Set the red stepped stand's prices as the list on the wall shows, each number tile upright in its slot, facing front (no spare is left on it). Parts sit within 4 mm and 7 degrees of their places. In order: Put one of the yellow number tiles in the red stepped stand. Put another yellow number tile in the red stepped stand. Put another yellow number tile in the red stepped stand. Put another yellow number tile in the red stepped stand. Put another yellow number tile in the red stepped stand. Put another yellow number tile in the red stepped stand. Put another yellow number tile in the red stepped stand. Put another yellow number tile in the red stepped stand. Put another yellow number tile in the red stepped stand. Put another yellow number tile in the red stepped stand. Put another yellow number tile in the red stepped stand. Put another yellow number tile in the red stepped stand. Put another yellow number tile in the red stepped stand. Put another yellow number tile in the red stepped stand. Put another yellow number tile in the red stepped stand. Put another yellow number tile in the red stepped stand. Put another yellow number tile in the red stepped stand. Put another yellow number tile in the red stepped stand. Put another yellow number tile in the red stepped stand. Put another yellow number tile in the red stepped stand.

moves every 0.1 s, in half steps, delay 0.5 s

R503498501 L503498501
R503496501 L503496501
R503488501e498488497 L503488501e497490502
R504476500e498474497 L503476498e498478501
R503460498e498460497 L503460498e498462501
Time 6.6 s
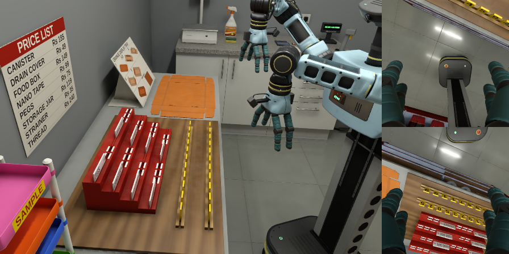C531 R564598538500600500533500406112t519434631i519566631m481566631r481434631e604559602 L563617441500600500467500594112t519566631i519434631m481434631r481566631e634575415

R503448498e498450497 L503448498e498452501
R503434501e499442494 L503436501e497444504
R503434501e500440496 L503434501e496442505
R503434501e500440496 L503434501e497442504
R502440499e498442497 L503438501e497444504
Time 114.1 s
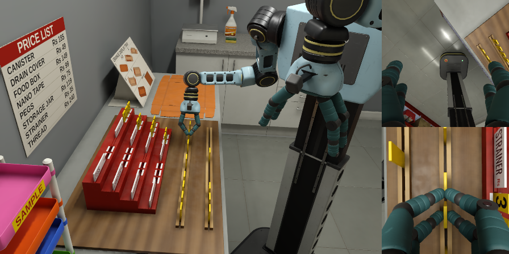C531 R504668524498592461400500505000t519492630i519506630m481509631r481491631e581612553 L552570368500600500427500568112t519566631i519434631m481434631r481566631e627527379

R432484389t500500499i500497498m500492497r500508497
R434486388t500497501i500502500m500497499r500503499
R434490388t500497501i500503501
R436508393i500502500
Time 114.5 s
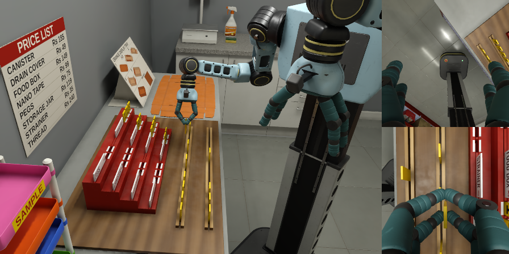C531 R499653517498592461400500505000t519495629i519504629m481507630r481492630e574613554 L553570368500600500427500568112t519566631i519434631m481434631r481566631e627527379

R441530402t500505498i500492496m500488494r500512494
R458562427t500518490i500475483m500471481r500529481
R476588456t500527481i500463468m500459465r500541465
R492592482t500521486i500470476m500464472r500536472
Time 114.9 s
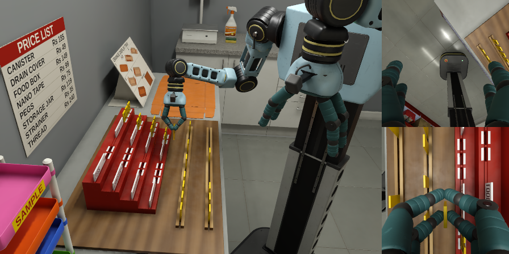C531 R488650499499592461400501505000t519492629i519506629m481508631r481491631e558618548 L552570368500600500427500568112t519566631i519434631m481434631r481566631e627527379

R502578495t500515491i500478485m500471481r500529481
R504550500t500508495i500486491m500479488r500521488
Rt500502499i500495497m500487494r500513494
Rt500495502i500505502m500497499r500503499
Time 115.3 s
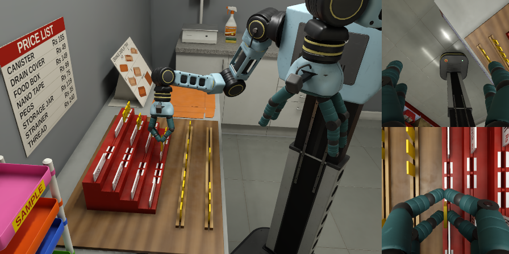C531 R478654483499592462400501505000t519493629i519504628m481508630r481492630e545619538 L552570368500600500427500568112t519566631i519434631m481434631r481566631e627527379

hold
Ri500505502
Rt500505498i500494497m500488494r500512494
Rt500518490i500475484m500471482r500529482
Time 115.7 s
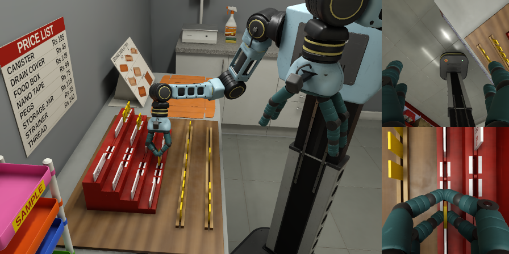C531 R476667480498592461400501505000t519494628i519504627m481507630r481492630e546620536 L552570368500600500427500568112t519566631i519434631m481434631r481566631e628527379

Rt500528481i500463468m500459465r500541465
R503500501t500524483i500467471m500460466r500540466
R503502501t500518489i500475480m500466475r500534475
R503508501t500511493i500482488m500473483r500527483
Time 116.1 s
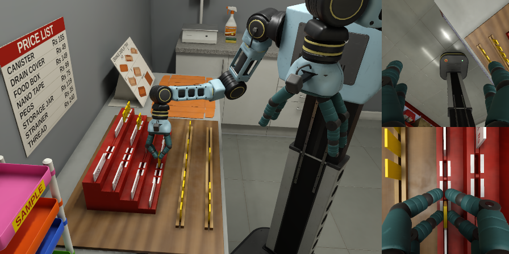C531 R476668480498592461400500505002t519489630i519508629m481509631r481491631e546620536 L552570368500600500427500568112t519566631i519434631m481434631r481566631e627527379

R503516501t500505497i500491494m500481490r500519490
R503522501t500499501i500500499m500490496r500510496
R503524501t500495503i500507503m500497499r500503499
R503520501
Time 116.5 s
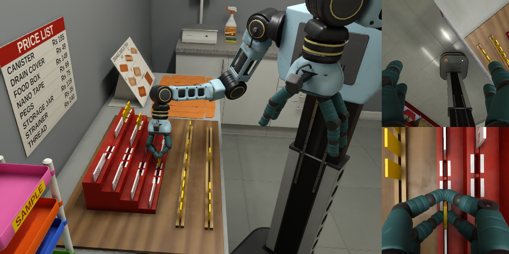C531 R476668480498592461400500505000t519494627i519503626m481507630r481493630e546620536 L552570368500600500427500568112t519566631i519434631m481434631r481566631e627527379

hold
Rt500510495i500487493m500480490r500519490
Rt500523486i500469478m500465475r500535475
Rt500529480i500462467m500458463r500542463
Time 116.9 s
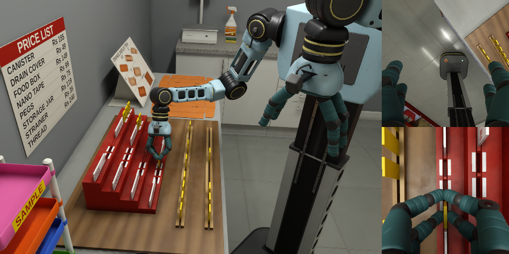C531 R476671480498592461400500505000t519492628i519504626m481508631r481492630e546620536 L552570368500600500427500568112t519566631i519434631m481434631r481566631e627527379

Rt500520487i500471477m500463470r500537471
Rt500514492i500479485m500469479r500531479
Rt500508496i500487492m500477486r500523486
Rt500502499i500496498m500486493r500515493
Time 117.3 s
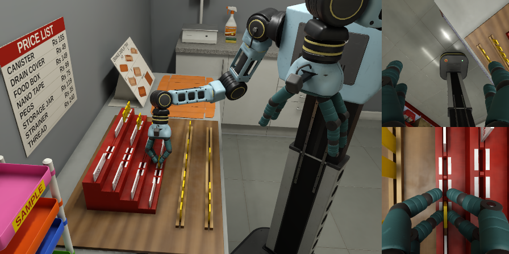C531 R476673480498592461400500505002t519490629i519508628m481508631r481492631e547620535 L552570368500600500427500568112t519566631i519434631m481434631r481566631e627527379

Rt500495502i500505502m500495498r500505498
Rt500494503i500507503m500497499r500503499
Rt500495502m500496498
Rt500499501i500503502m500496498
R500500500t500499501i500503502m500499499r500501499
R500502500t500496501i500506502m500504500r500496500
R503500501t500493501i500509502m500507500r500493500
